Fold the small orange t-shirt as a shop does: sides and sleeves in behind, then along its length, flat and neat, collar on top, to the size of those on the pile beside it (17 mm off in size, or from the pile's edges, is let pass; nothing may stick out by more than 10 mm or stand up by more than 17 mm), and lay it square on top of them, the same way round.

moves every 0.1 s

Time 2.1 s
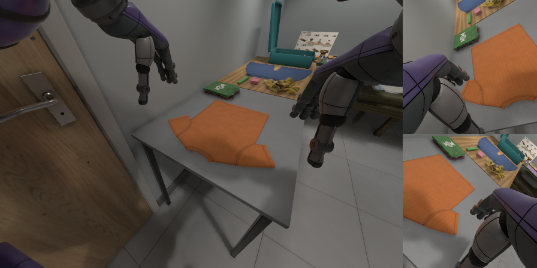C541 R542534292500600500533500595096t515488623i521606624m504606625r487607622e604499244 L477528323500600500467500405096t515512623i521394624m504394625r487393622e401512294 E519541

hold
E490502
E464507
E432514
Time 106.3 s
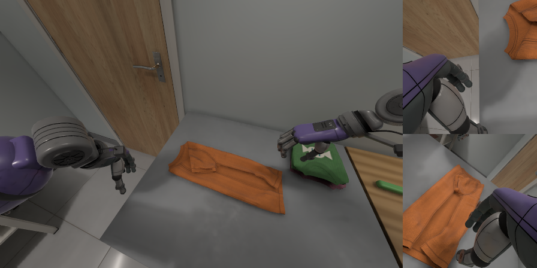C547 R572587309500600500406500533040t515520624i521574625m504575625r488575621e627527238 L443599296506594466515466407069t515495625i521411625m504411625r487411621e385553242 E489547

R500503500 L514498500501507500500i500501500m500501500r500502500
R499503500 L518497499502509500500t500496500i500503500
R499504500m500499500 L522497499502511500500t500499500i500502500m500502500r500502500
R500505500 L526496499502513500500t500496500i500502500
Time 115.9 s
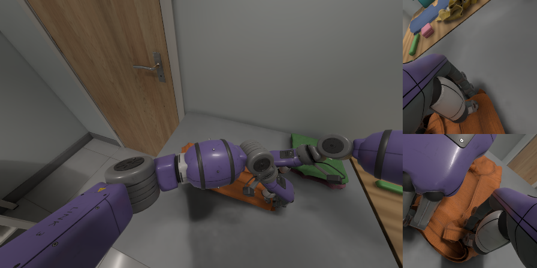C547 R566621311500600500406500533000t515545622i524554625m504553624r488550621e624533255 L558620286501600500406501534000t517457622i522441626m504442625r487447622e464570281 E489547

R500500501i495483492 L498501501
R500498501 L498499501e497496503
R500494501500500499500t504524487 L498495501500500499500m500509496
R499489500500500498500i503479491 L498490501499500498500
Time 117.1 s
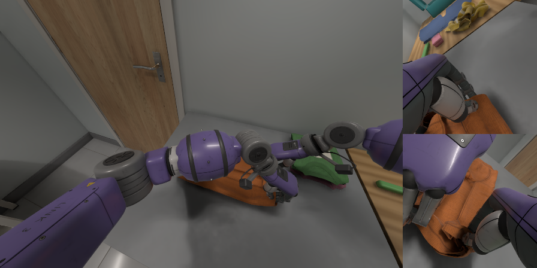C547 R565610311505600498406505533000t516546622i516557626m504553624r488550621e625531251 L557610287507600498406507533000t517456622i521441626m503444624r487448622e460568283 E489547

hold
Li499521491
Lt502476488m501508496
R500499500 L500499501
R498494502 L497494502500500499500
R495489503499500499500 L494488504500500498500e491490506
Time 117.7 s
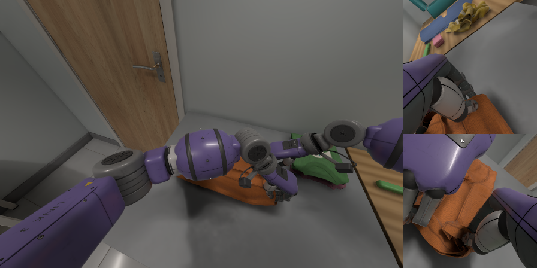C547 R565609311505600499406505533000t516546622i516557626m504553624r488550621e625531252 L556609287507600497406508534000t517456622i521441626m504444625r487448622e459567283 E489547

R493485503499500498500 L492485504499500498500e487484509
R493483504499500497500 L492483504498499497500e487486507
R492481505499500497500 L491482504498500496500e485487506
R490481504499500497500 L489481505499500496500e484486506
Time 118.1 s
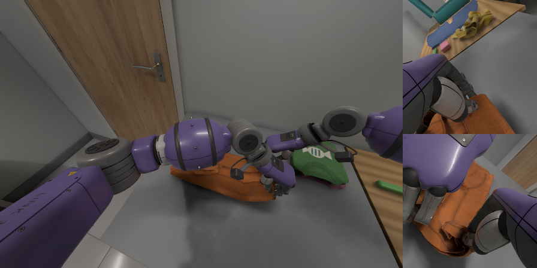C547 R561601313509600497406510533000t516546622i516557626m504553624r488550621e624530254 L553601289512599496407513533000t517456622i521441626m504444625r487448622e454561286 E489547

R487480505499500497500 L487480505499500496500e482489504
R486480506499500497500 L486480505498500496500e482494502
R484480507499500497500 L484480507498500495500e481497500
R482480507499500497500 L482480507498500495500
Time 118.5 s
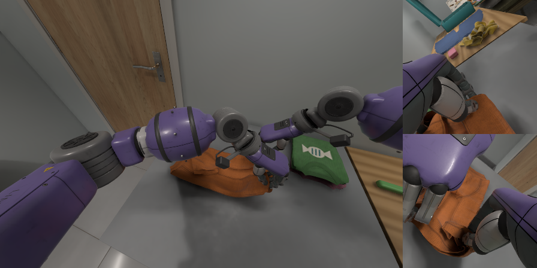C547 R556594315513599495407514533000t516546622i516557626m504553624r488550621e623531259 L547593291518598494407519533000t517456622i521440626m504444625r487448622e446558287 E489547

R480481508499500496500 L480482508498500495500
R478483509498500496500e490498526 L478484508498500495500r500501500
R477485510498500496500e488494528 L477485509498500495500
R476486510499500496500e486494528 L477486510498500495500
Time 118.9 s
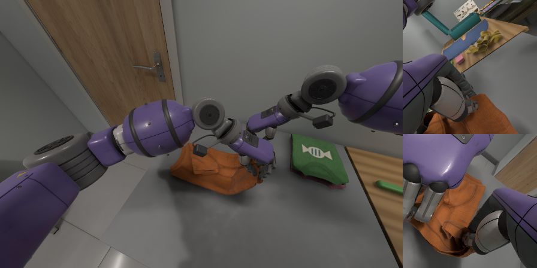C547 R546585319519598493408521533000t516546622i516557626m504553624r488550621e618530270 L537585295527596491409528532000t517456622i521440626m504444625r487449622e436558285 E489547

R475488509499500496500e484497528 L475488510497500495500
R474489510499500496500 L474490510498500495500
R473492510499500496500 L473492510498500495500e482509488
R474495510499500497500 L474495510498501495500e484510488
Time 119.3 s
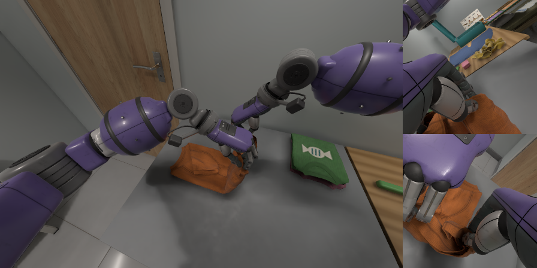C547 R535581324525596491409527532000t516546622i516557626m504553624r488550621e610528283 L526581299534593488412536531000t517456622i521440626m504444625r487449622e428560282 E489547

R475497510499500497500 L474497510498501495500e484507490
R475498510499500497500 L475499510498500495500t502476488e484505490
R475500509499500496500 L476501510498500495500
R476501509499500497500 L477502509498500496500i499522491m501509496
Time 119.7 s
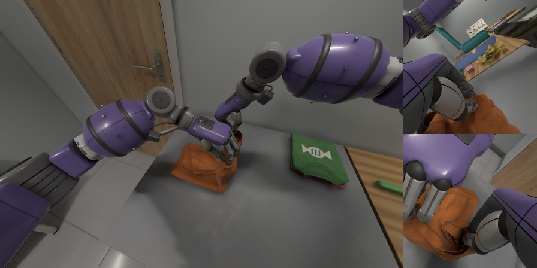C547 R524581328530595490411532532000t516546622i516557626m504553624r488550621e600527293 L516581303541590486415544530000t517455622i521440626m504444625r487449622e421563277 E489547

R479504508499500497500 L478504508498500496500
R480504508499500497500 L479504508498500496500
R482505507499500497500 L482505508499500496500
R484505507 L484506507499500497500
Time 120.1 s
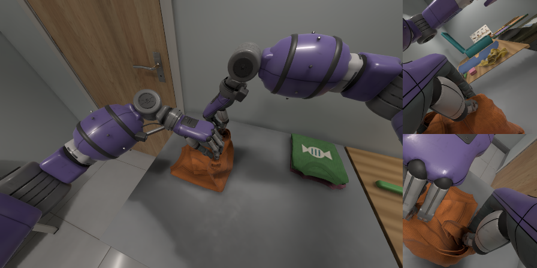C547 R516582331534593488412536531000t516546622i516557626m504553624r488550621e590527300 L507582307547587484418549529000t517455622i519440626m505444625r487449622e417566273 E489547

R486506506500500498500 L486506506499500498500
R488505505500500498500 L488505504499500498500
R492503502 L493504502
hold
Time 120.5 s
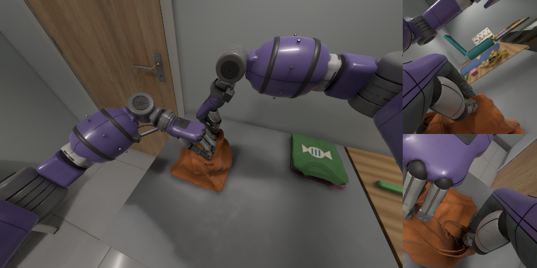C547 R512584333536592488413538531000t516546622i516557626m504553624r488550621e584528304 L503584308549586483419552528000t517455622i519440626m505444625r487449622e416567271 E489547

R501500500
L500499500
hold
hold
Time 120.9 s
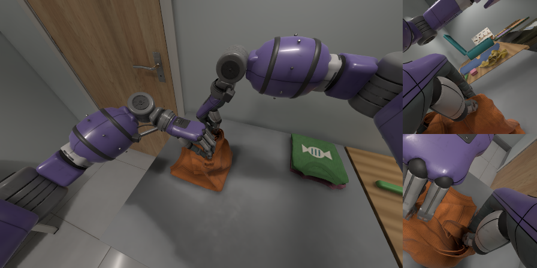C547 R512584333536593488413538531000t516546622i516557626m504553624r488550621e584528304 L503584308548586483419551529000t517455622i519440626m505444625r487449622e416567271 E489547

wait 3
R498502501499500499500 L497502501500500499500
R495503502 L494504502499500498500
R491506503499499498500 L490506503499500497500
R488508504499500497500 L486508504499500496500
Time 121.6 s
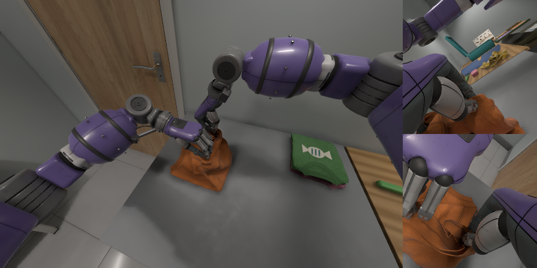C547 R510585334537592487413540530000t516546622i516557626m504553624r488550621e581528305 L501585309551584482420554528000t517455622i519440626m505444625r487449622e415568270 E489547

R486510505499500496500 L484510505498500495500
R485511506499500496500 L483511505498500494500
R486511505499500496500 L483512504498500494500
R487511505499500496500 L484512505498500495500e498503496
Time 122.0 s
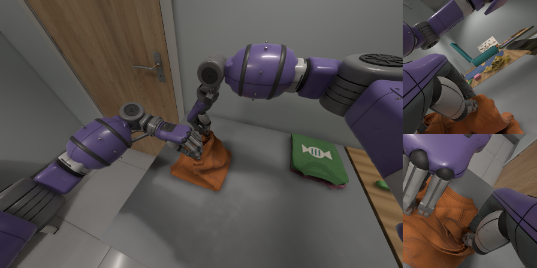C547 R504590336543589485416545530000t516546622i516557626m504553624r488550621e572530308 L494590311558579480425561527000t517455622i519440626m505444625r487449622e414572267 E489547

R489511504499500497500 L486512504498500496500
R490512504499500497500 L487512504499500496500
R490512504499500497500e483502504 L487512504499500496500
R490512503500500497500e482502504 L488512504498500496500
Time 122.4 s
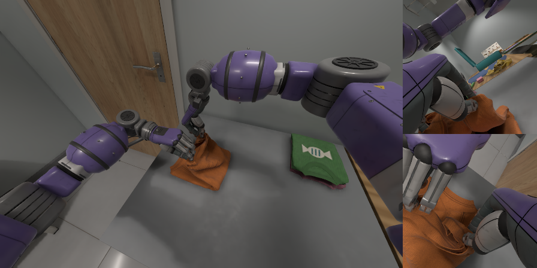C547 R501594337546587483418549529000t516546622i516557626m504553624r488550621e565531311 L489594312562575479429566525000t517455622i519440626m505444625r487449622e414573266 E489547

R490513503500500497500e483504503 L489514503498500497500
R491513503499500498500 L490513503499500497500
R493513503499500498500 L491513503499500497500
R494512502500500498500 L492512502499500497500
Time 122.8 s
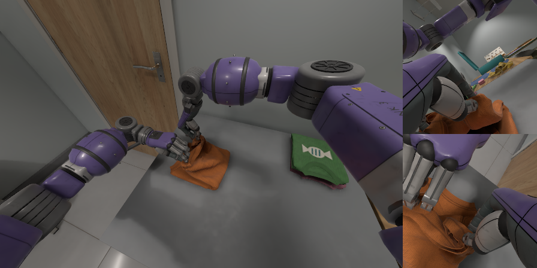C547 R496600339550585482420553528000t516546622i516557626m504553624r488550621e558534311 L484600314567571477433570524000t517455622i519440626m505444625r487449622e416575266 E489547

R495512501500499498500 L493513502499500497500
R496512501499500498500 L494513502499500497500
R496513502499500498500 L495513502499500497500
R496513502499500498500 L495513501499500498500
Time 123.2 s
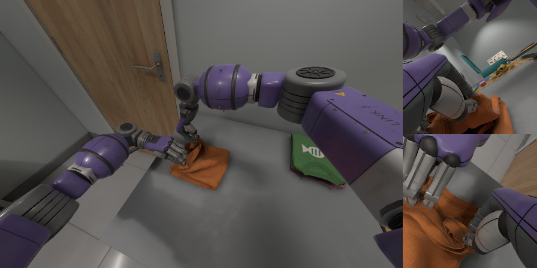C547 R495605339553583481422556528000t516546622i516558626m504553624r488550621e553537312 L481605315570567476437574522000t517455622i519440626m505444625r487449622e419576266 E489547

R496513501499500498500 L495513501499500498500
R497510501500500498500 L497511501499500498500
R498508501 L498508501
R499505500 L498505500500500499500
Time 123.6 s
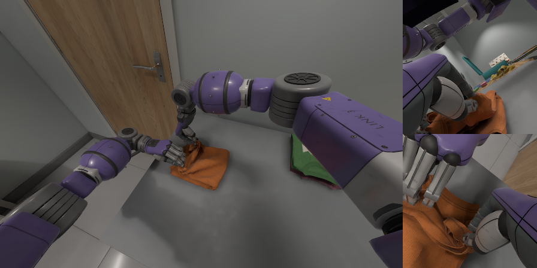C547 R493610340555581481424558527000t516546622i516558626m504553624r488550621e550539311 L480610315572565475439576521000t517455622i519440626m505444625r487449622e422577268 E489547

R500503500
L500501500
hold
hold
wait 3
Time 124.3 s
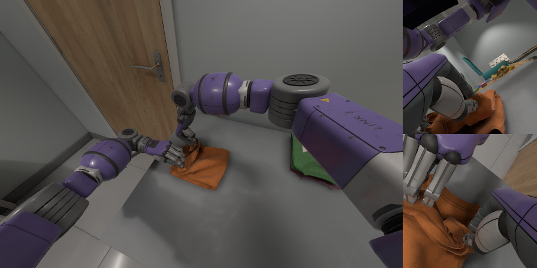C547 R493611340555581481423558527000t516546622i516558626m504553624r488550621e549540311 L480611315572564475439576521000t517455622i519440626m505444625r487449622e423577268 E489547

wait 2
R500500500499500499500
hold
R500500500500500500500
hold
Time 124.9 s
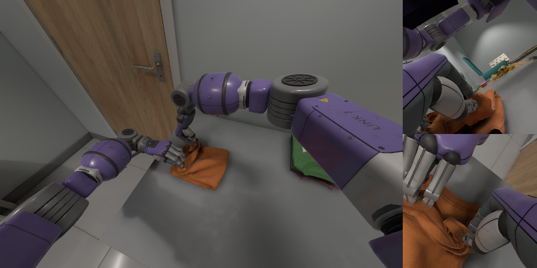C547 R493611340555581480424559527000t517546622i516558626m504553624r488550621e549540311 L480611315572564475439576521000t517455622i519440626m505444625r487449622e423577268 E489547

R500499500 L501499500
R501496499 L502496499
R503492499501500501500 L504492498500500502500
R506487498501500503500 L507486498501500503500
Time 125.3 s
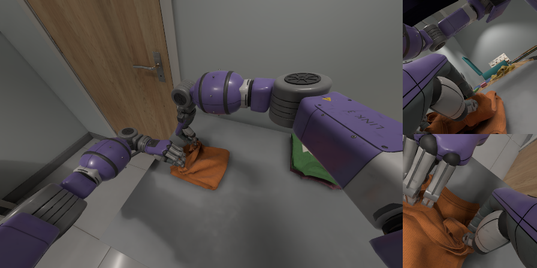C547 R494609339555581481423558527000t517546622i516558626m504553624r488550621e551539312 L481609315571565475438576521000t517455622i519440626m505444625r487449622e422577267 E489547

R508482497501500504500e518488500 L511481496502500504500e487495496
R510478497501500504500e520485500 L513479495502500505500
R510478496501500504500 L514478495502500505500
R512478495501500504500 L515478495502500505500
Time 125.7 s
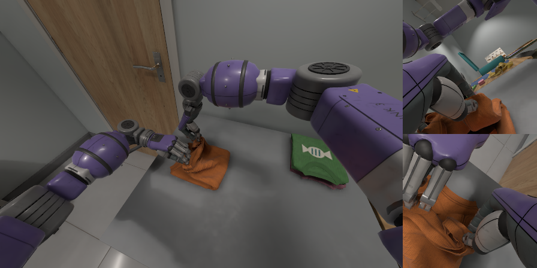C547 R497602338551584482420554528000t517546622i516557626m504553624r488550621e559534311 L485602313567570476434571523000t517455622i519440626m505444625r487449622e416575265 E489547

R513479496501500504500 L516478494502500505500
R514480495501500504500 L517479493502500505500
R516480494501500504500 L519479493502500506500
R520479493501500505500 L521479493502500506500
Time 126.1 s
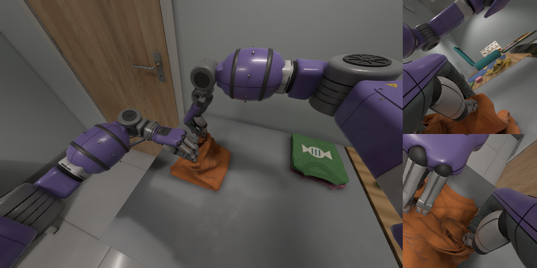C547 R504592336545588484417547529000t517546622i516557626m504553624r488550621e570530309 L493592310560577479427563526000t517455622i519440626m505444625r487449622e414573266 E489547

R522479492502500505500 L524479491502500506500e499488508
R523481491502500505500 L526480490502500507500
R524483491501500505500 L525483490502500507500
R524487491501500505500 L525487490502500506500
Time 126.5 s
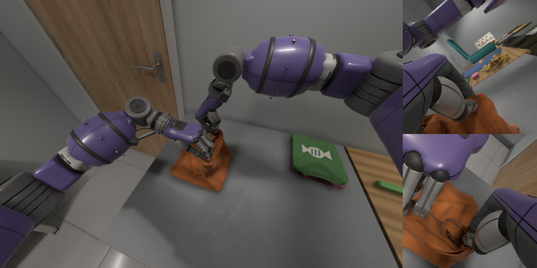C547 R513584332537592487413539531000t517546622i516557626m504553624r488550621e585527304 L503584306551584482421554528000t517455622i519440626m505444625r487449622e415568270 E489547

R524492491501500504500 L525491491502500506500
R525497491501500504500 L527496490503500506500t502476487
R526501490501500505500e529501479 L527500490503500506500
R529502489501500505500e531500475 L529502489502500506500e513492513
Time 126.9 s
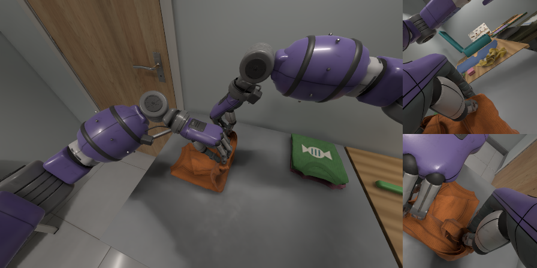C547 R524582328531595489411533531000t517546622i516557626m504553624r488550621e597528295 L514582302543589485416546530000t517455622i519440626m505444625r487449622e419565275 E489547

R531502488501500504500 L530502488502500507500
R530503489502500504500 L530502489503500507500
R528504490501500504500 L529503489502500506500
R525503491501500504500 L525502490502500505500
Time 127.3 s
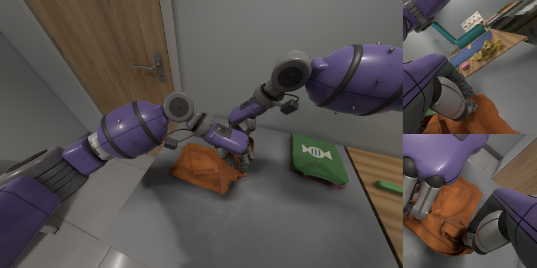C547 R536583324525597492409526532000t517546622i516557626m504553624r488550621e610529283 L527583297534593488412536531000t517456622i519440626m505444625r487449622e427562281 E489547

R521503492 L520502492502500504500
R515502494500500502500 L514502494501500503500
R508501496 L509501497
hold
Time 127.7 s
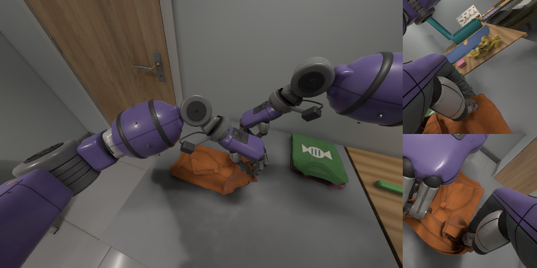C547 R543584321521597492408523532000t517546622i516557626m504553624r488550621e615529275 L533584295529595489411531532000t517456622i519440626m505444625r487449622e432560283 E489547

R501500500 L501500500501499500500
hold
L499500500500500500500
hold
